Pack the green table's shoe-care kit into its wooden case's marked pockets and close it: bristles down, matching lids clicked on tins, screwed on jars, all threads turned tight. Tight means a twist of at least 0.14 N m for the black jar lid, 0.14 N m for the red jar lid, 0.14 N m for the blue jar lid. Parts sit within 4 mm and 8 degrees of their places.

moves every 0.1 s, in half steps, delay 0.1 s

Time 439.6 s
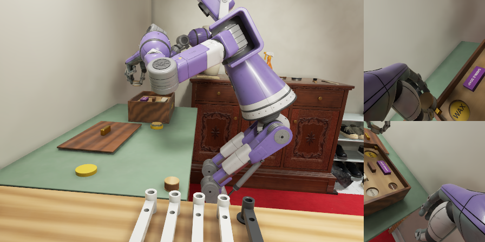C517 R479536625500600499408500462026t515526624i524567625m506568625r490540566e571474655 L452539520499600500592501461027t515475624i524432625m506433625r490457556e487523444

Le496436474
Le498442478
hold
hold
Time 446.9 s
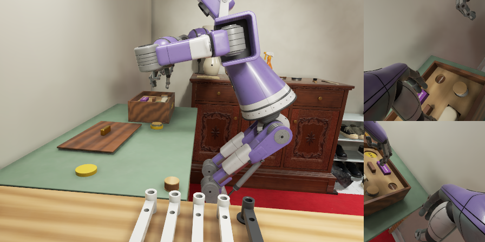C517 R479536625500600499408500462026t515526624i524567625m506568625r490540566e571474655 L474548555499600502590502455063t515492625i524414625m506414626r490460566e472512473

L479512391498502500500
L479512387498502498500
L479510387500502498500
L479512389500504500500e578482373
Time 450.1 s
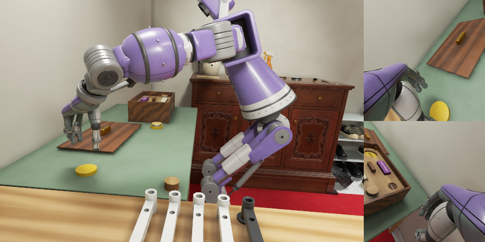C517 R479536625500600499408500462026t515526624i524567625m506568625r490540566e571474655 L442564394500600501583501444064t515493625i524414625m506414626r490460566e523500411

hold
L498526498
L496552498
L496564498
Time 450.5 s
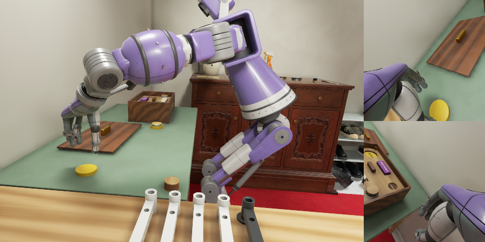C517 R479536625500600499408500462026t515526624i524567625m506568625r490540566e571474655 L441569393500600501583500444064t515493625i524414625m506414626r490460566e520502412

L496562498
L498554500
L500544500
L500526498498500500500
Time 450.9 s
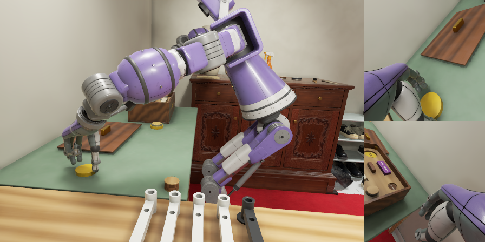C517 R479536625500600499408500462026t515526624i524567625m506568625r490540566e571474655 L441579393500600501583500444064t515493625i524414625m506414626r490460566e517506414

L500510500
hold
hold
Lt500499500i500503500m500503500
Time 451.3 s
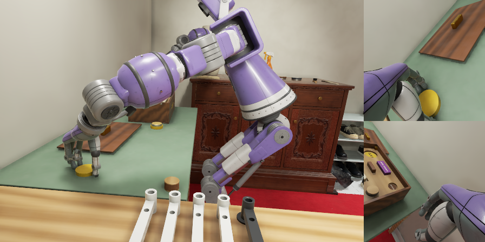C517 R479536625500600499408500462026t515526624i524567625m506568625r490540566e571474655 L441582393500600500583500444064t515493625i524414625m506414625r490460566e516508414

Lt500497500i500505500m500505500
hold
Lt500497500i500505500m500505500
Lt500497500i500505500m500505500
Lt500497500i500505500m500505500
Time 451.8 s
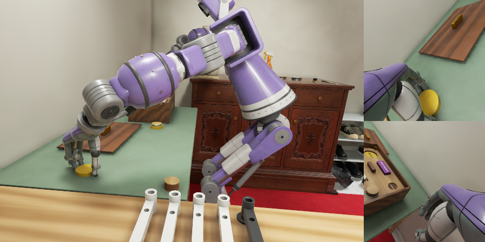C517 R479536625500600499408500462026t515526624i524567625m506568625r490540566e571474655 L441582393500600500583500444055t515490625i524420625m506420625r490460566e516508414

Lt500497500i500505500m500505500
Lt500501500i500505500m500505500
Li499501500m500501500
Lt500493499i499502499m500502499r500500499
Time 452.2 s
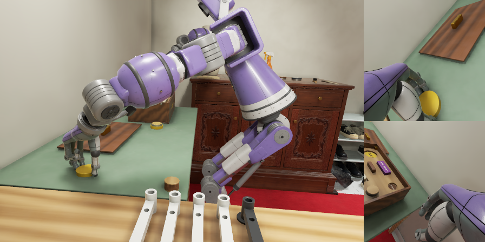C517 R479536625500600499408500462026t515526624i524567625m506568625r490540566e571474655 L441582393500600500583500444050t515490625i524425626m506425626r490460566e516508414

Lt501486498i499503499m500503498r500500497
L500496500t501483498i500506499m500505498
L500470502t500486498i499507499m500506498r500500497
L503442508500504500500t500486499i499509499m500509499r500500497
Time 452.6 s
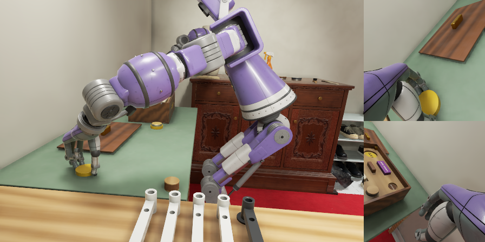C517 R479536625500600499408500462026t515526624i524567625m506568625r490540566e571474655 L441581393500600500583500444048t516487624i524424625m506424625r490460563e516508414

L511426533500518500500
L521432562500532500500r500500497
L529458586500546500500t501484498m500507498
L534482600502554500500r500499497
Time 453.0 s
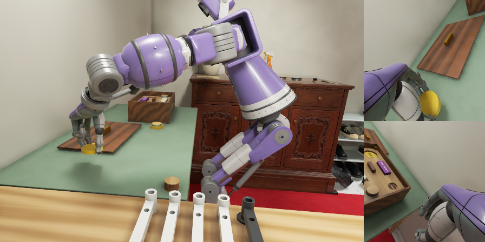C517 R479536625500600499408500462026t515526624i524567625m506568625r490540566e571474655 L444567402500600499573500432047t515488625i524425625m506425626r490459559e523501411

L535498605502558498500
L535502605502556498500
L535502607502556500500r500499499
L537500605502556500500
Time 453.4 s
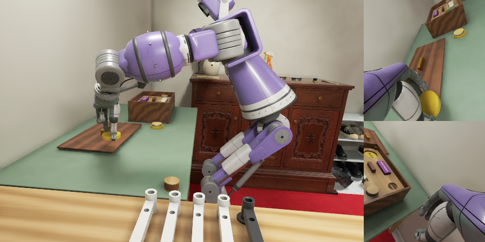C517 R479536625500600499408500462026t515526624i524567625m506568625r490540566e571474655 L452566426500600499535499406047t515487625i524425625m506425625r490458557e528499409

L537500605502556498500
L535502607502556498500e478500504
L535502609502556500500
L535498607502556500500
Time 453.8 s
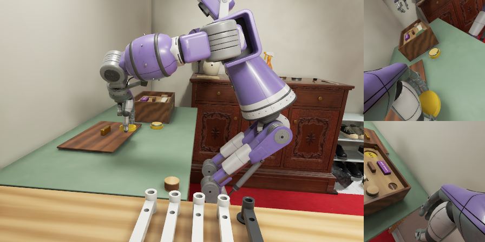C517 R479536625500600499408500462026t515526624i524567625m506568625r490540566e571474655 L459566446500600499501499400047t515487625i524425625m506425625r490458557e526499410

L537502605500556498500
L535502605500556498500
L535500605502556500500r499499499
L537500607502556500500
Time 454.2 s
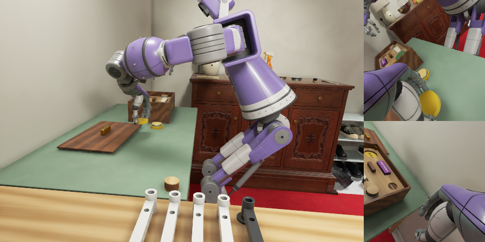C517 R479536625500600499408500462026t515526624i524567625m506568625r490540566e571474655 L468566471500600500456500410047t515487625i524425625m506425625r490457556e515502414

L535500603500554500500
L534500602500554500500e428516546
L530508592502550500500e430516550
L524520572502540498500e442520547
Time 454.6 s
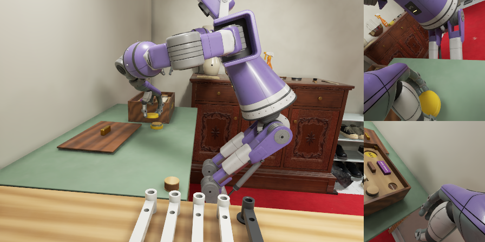C517 R479536625500600499408500462026t515526624i524567625m506568625r490540566e571474655 L474567489499600500428499431047t515487625i524425625m506425625r489457556e504505421

L516536545500524498500e463524535
L508542521e484520519
L502530506
hold
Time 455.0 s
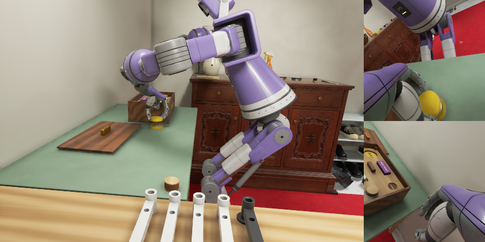C517 R479536625500600499408500462026t515526624i524567625m506568625r490540566e571474655 L477574498500600500418500442047t515487625i524425625m506425625r489457556e495510429

hold
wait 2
L502502500
L502506502502500500500
L502510502
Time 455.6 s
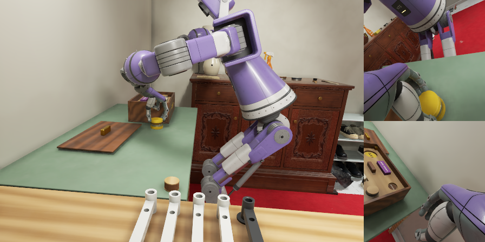C517 R479536625500600499408500462026t515526624i524567625m506568625r490540566e571474655 L478575498500600500419500442047t515487625i524425625m506425625r489457556e496510428

L500508500
L500510500
L500510500
L500512500
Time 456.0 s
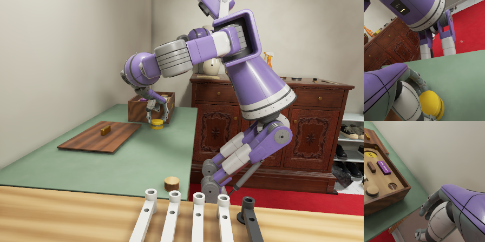C517 R479536625500600499408500462026t515526624i524567625m506568625r490540566e571474655 L478577498500600501419501442047t515487625i524425625m506425625r489457556e496511429

L498512500
L500510500
hold
hold
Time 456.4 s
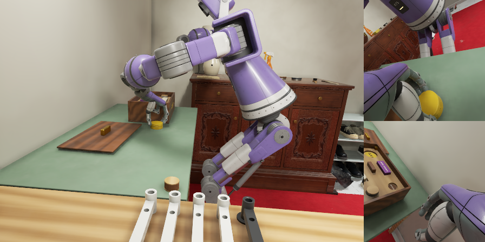C517 R479536625500600499408500462026t515526624i524567625m506568625r490540566e571474655 L478579498500600501419500442047t515487625i524425625m506425625r489457556e496512429

hold
L500498500t501492499i500504499m500504499
L500496500500498500500t500501500i500501500m500501500
Li500499500m500499500
L500496500500500500500t500501500i500498500m500498500
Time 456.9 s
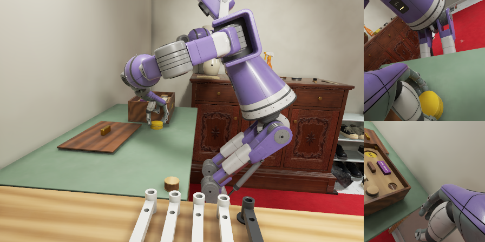C517 R479536625500600499408500462026t515526624i524567625m506568625r490540566e571474655 L478578498500600501419500441050t515490624i524425625m506424625r489457556e496512429

L498486498t500501500i500497500m500497500
L498478496t500502500i500497500m500497500
L498482496t500504500i500492500m500493500r500502504
Lt500502500r501503506
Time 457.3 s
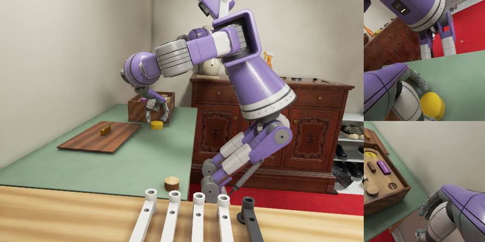C517 R479536625500600499408500462026t515526624i524567625m506568625r490540566e571474655 L477575497500600501419500442055t515491624i524421625m506421625r489457556e496511428

Lt500500499m500495500r501503507
Lt500499500r500501506
Lt500492500i497505500m498505500r500500504
Lt498489500i498503500m498503501
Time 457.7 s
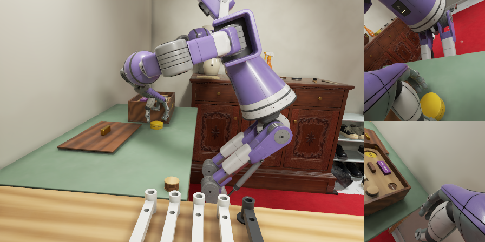C517 R479536625500600499408500462026t515526624i524567625m506568625r490540566e571474655 L477575497500600501419500442061t515492624i524415625m506415625r490460564e496511428

Lt499488500i499503501m498503501
Lt500489500i500503501m499503501
Lt501490500m500504501
Lt501491500i500505500m500504500
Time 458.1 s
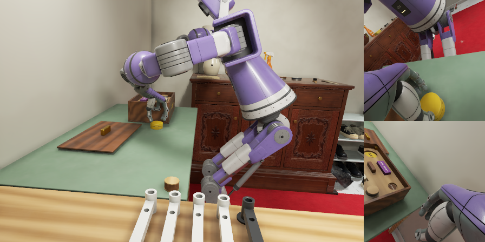C517 R479536625500600499408500462026t515526624i524567625m506568625r490540566e571474655 L477575497500600501419500442042t514478624i522420626m503420627r490460565e496511428

Lt501495500i500505500m500505500
Lt500498500i500505500m500505499
Li499505500m500505500
Li499505500m500505500
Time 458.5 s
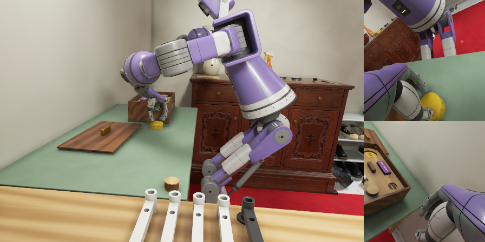C517 R479536625500600499408500462026t515526624i524567625m506568625r490540566e571474655 L477575497500600501419500442029t515471624i522427626m504427626r490460565e496511428

Li500505500m500505500
Li500505499m500505499
Li500505499m500505499
hold
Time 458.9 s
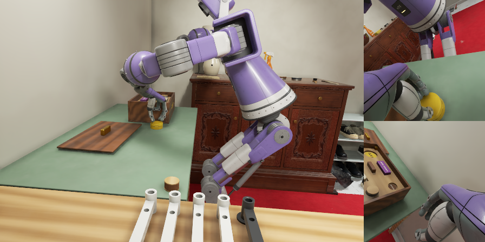C517 R479536625500600499408500462026t515526624i524567625m506568625r490540566e571474655 L477575497500600501419500442023t515471624i521432626m504433626r490460565e496511428

L500502500
L500506500
L500510500
L500514500
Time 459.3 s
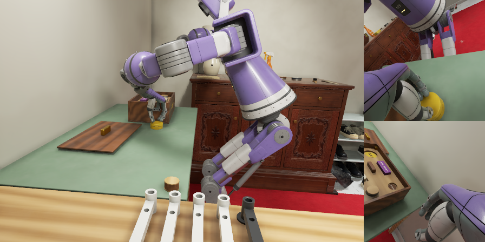C517 R479536625500600499408500462026t515526624i524567625m506568625r490540566e571474655 L477576497500600501419500442021t515471624i521435625m504435625r490460565e496511428

L500514500
L500518500i500501500m501500500
L500522500i499501500
L500522500t500499500i499502500
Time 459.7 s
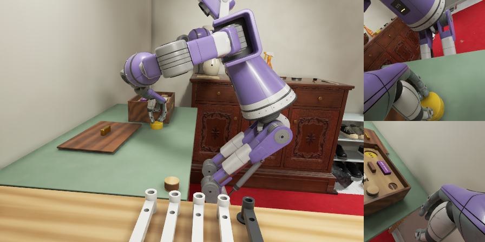C517 R480536625500600499408500462026t515526624i524567625m506568625r490540566e571474655 L477576497500600501419500442021t515472624i521435625m504436625r490460565e496511428

L500522500i499503500m500498500
Lm500498501
L498514498i499502500m499498501
L498506498
L500498498
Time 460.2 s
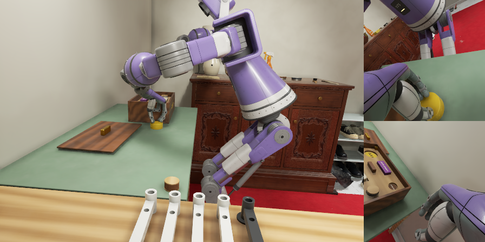C517 R480536625500600499408500462026t515526624i524567625m506568625r490540566e571474655 L477576497500600500419500442021t515471624i520436625m504434626r490460565e496512428

L500492500i501499500m500502500
L500490500m500502499
hold
hold
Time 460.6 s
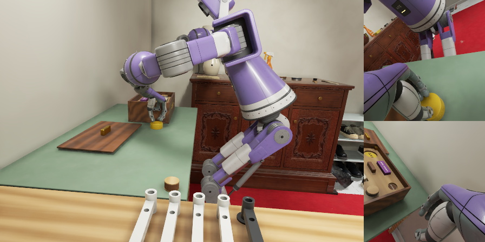C517 R479536625500600499408500462026t515526624i524567625m506568625r490540566e571474655 L477575497500600501419500442020t515471624i521435625m504436625r490460565e496511428

Lm500499500
Lt500503500i502497500m503496500r500500501
Lt500509500i502492500m503491500
Lt500514500i502487500m502486500
Lt500517500i501484500m500484500
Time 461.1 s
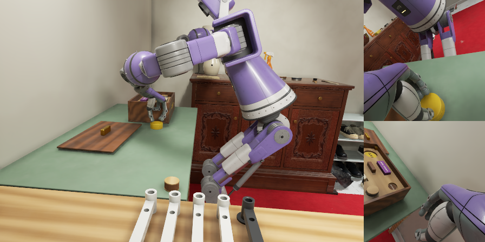C517 R479536625500600499408500462026t515526624i524567625m506568625r490540566e571474655 L477575497500600501419500442036t515479624i523427626m507427625r490460566e496511428

Lt500514500i500486500m500486500
hold
hold
hold
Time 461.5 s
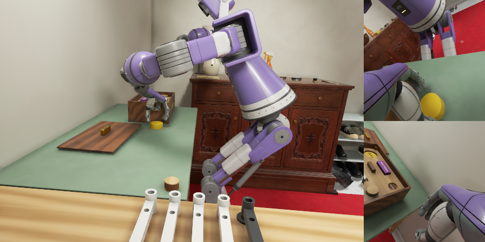C517 R479536625500600499408500462026t515526624i524567625m506568625r490540566e571474655 L477575497500600501419500442063t515492624i523414626m506413625r490460566e496511428

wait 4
L500502500
L500506500
L500512502498502500500
L500520500
L500526500e496504504
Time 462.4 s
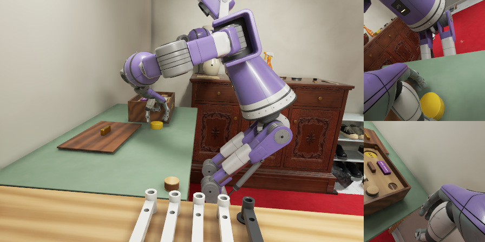C517 R479536625500600499408500462026t515526624i524567625m506568625r490540566e571474655 L477576497500600500419500442064t515493624i523413626m506413625r490460566e496512428

L500518500
hold
hold
L500500500500498500500t500497500i500502500m500503500
Lt500494500i500504500m500505500
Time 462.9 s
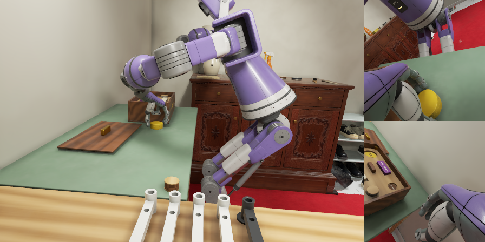C517 R479536625500600499408500462026t515526624i524567625m506568625r490540566e571474655 L477579497500600500418500442064t515493624i523413626m506413625r490460566e495512429

Li500504500
L500500500500502500500t500495500i500505500m500505500
Lt500496500i500505500m500505500
Lt500496500i500505500m500505500
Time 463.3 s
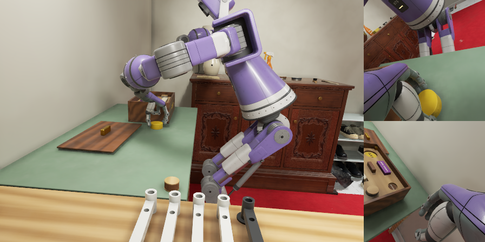C517 R479536625500600499408500462026t515526624i524567625m506568625r490540566e571474655 L477579497500600500419500442054t515487624i523418626m506418625r490460566e495512429

Lt500501500i500505500m500500501
Li500501500m500499500
Lt500495500i500502500m500502500r500500499
Lt501487499i500503500m500506499r500500497
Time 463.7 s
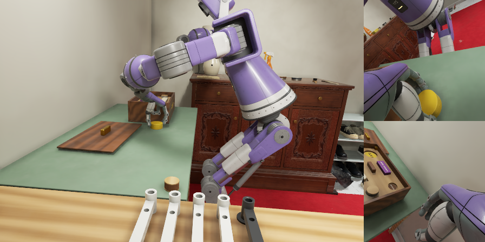C517 R479536625500600499408500462026t515526624i524567625m506568625r490540566e571474655 L477579497500600500418500442051t515487624i524422626m506420625r490460566e495512429

Lt501483498i500506499m500507498
L500496500t501486498i499507499r500500497
L500474500t501485497i499509498m500509498r500500497
L500446500t501485498
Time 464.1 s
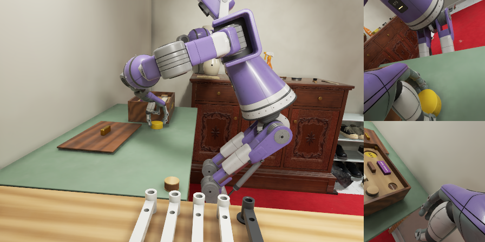C517 R479536625500600499408500462026t515526624i524567625m506568625r490540566e571474655 L477579497500600500418500442047t515484624i524422626m507422625r490460563e495512429

L500420500i499508499r500500497
L500406500
L497400506r500499497e494460497
L490406519e483462507
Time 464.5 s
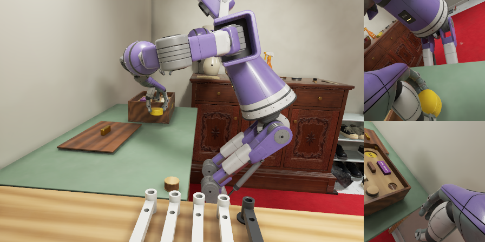C517 R479536625500600499408500462026t515526624i524567625m506568625r490540566e571474655 L477561497500600500418500442047t515485624i524423625m507422625r490460559e496507427

L471434543500494494500e461478533
L455460568499488490500r500499498e443490557
L447484583499486490500
L443496589497484490500
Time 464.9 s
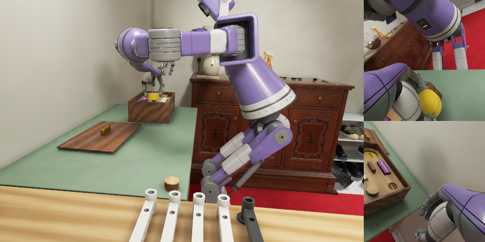C517 R479536625500600499408500462026t515526624i524567625m506568625r490540566e571474655 L471549508504600499422503438047t515485624i524423625m507422625r490458557e489502433

L443502585497486490500
L446508581499486492500
L459522562502490496500
L471536543502492498500
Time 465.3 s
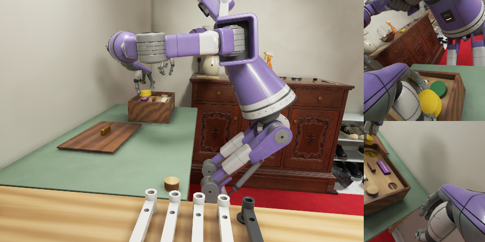C517 R479536625500600499408500462026t515526624i524567625m506568625r490540566e571474655 L459550526512599499429508430047t515485624i523423625m507422625r490458556e476504454

L486544521e492516525
L495542508e497512512
L498528502500500500500
hold
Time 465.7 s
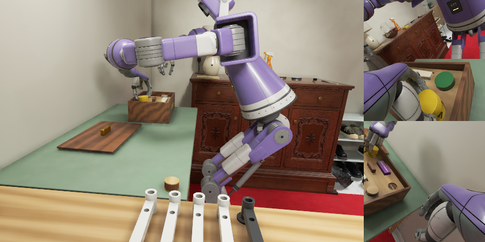C517 R479536625500600499408500462026t515526624i524567625m506568625r490540566e571474655 L457558529512599499430508429047t515485624i523423625m507422625r490458556e475507457

hold
L502498498500500502500
hold
L500500500
